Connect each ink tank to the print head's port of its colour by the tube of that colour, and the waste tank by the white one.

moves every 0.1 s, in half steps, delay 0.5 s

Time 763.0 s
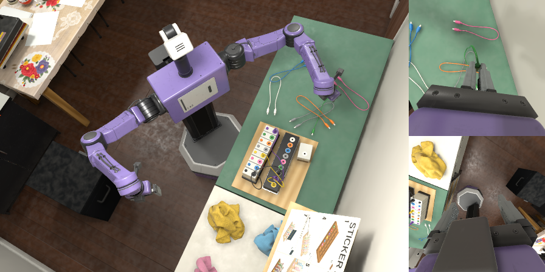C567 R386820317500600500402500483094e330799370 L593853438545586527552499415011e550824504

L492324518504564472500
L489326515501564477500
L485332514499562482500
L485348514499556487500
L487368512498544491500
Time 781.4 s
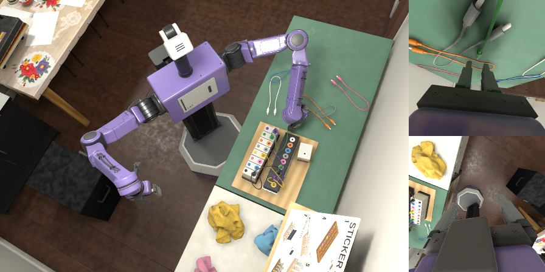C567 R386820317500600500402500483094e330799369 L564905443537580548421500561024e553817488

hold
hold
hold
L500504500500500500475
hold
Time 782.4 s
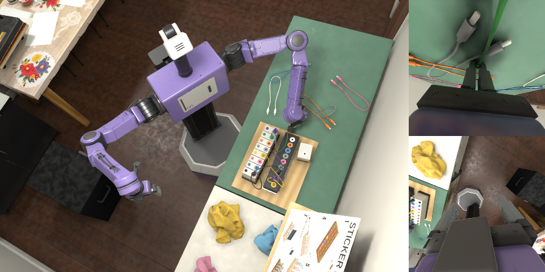C567 R386820317500600500402500483094e330799369 L563912443534584543421500561011e553820489

L497438494499500501500
L487396477496500504500
L472370458491498508500
L453362429482498513500
L439368401477498519500
L427382380472500523500
L422392368469500526500
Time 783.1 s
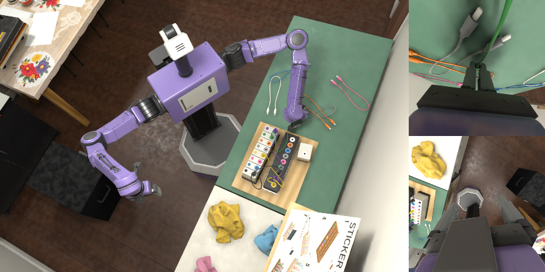C567 R387820317500600500402500483094e330799370 L563906442533584542421500562011e552818492

L416400362468500527500e497470440
L412402361465500527500
L410402358465500527500
L411402356465500527500
L410402355465500527500
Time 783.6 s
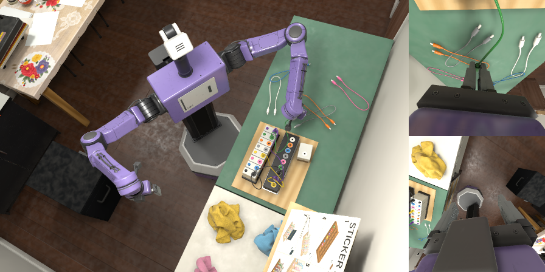C567 R386820317500600500402500483094e330799370 L552881423522593528421500561011e551810489

L410402355465500527500
L410402355463500528500
L411400356463500528500
L411400356463500528500
L413400355465500527500
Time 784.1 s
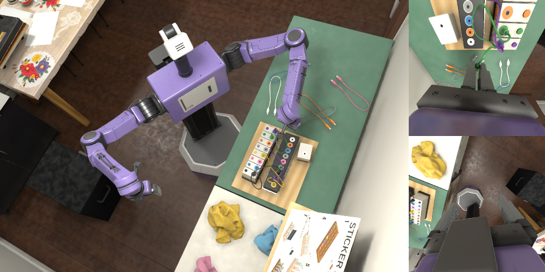C567 R386820317500600500402500483094e330799369 L537864399508599510421500561011e549805476

L411400353465500527500
L417408356465500527500
L443448379463498528500
L475498411463498528500
L520556465463498528500
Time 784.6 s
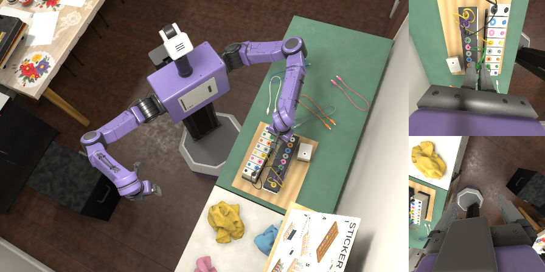C567 R386820317500600500402500483094e330799369 L521846373491599488421500561011e545801461

L555596515463498528500
L576618553465498527500
L582626574465500527500
L582628583466500526500
L580628584466500526500
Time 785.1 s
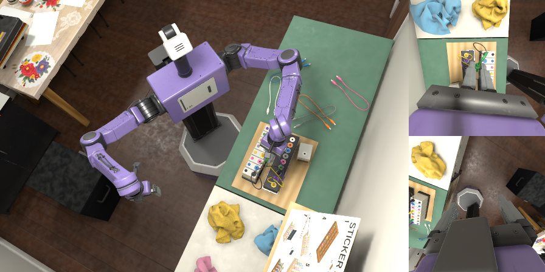C567 R386820317500600500402500483094e330799370 L511837352475591467421500561011e542804451

L579630582468500524500
L573630577469498523500
L557630556477498519500
L535624533484498512500
L515602511
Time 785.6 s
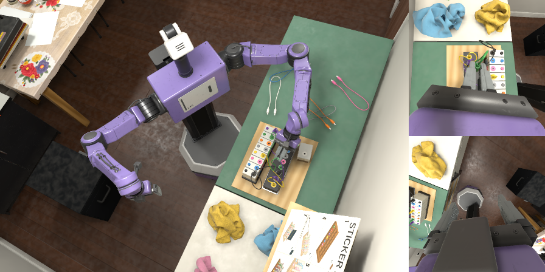C567 R386820317500600500402500483094e330799369 L527862365460574446420500560011e553824476

L501576499
L496550496499500501500
L496532496
hold
L499508499
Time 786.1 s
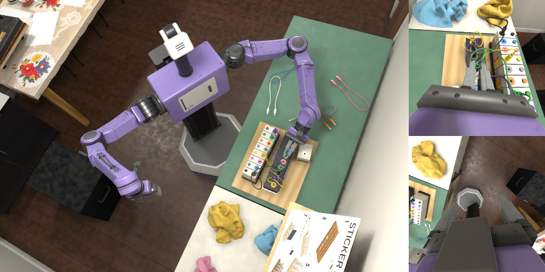C567 R386820317500600500402500483094e330799369 L536885373453562437420500560011e553834490

hold
hold
hold
hold
hold
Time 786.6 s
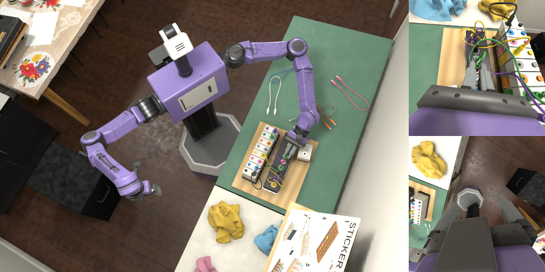C567 R386820317500600500402500483094e330799369 L535890373453562437420500560011e553836489

L497492497
L493488490
L483486472e501506477
L472492455
L466496442499500501500
L464500441
L471506454
L483514470
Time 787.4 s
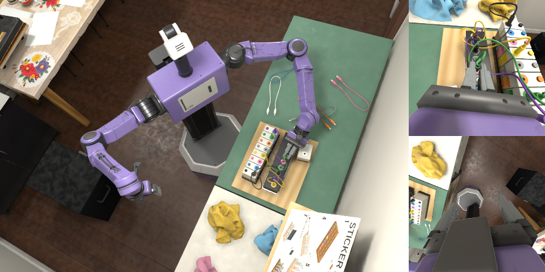C567 R386820317500600500402500483094e330799369 L534889372453562437420500560011e553836488

L491526487
L496532496
L500532500
L500528500
L500522500
